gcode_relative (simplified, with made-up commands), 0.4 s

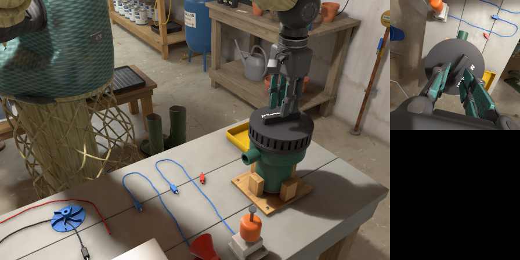R 829 -56 285, 0 0 -100, -85 53 0, 32. Camera 954 -755 688, -39 72 -57, 89 46 -3

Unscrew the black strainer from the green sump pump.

G91 G1 X0.2 Y-0.4 Z0.4 A0.1 B0.0 C-46.2 S31.7
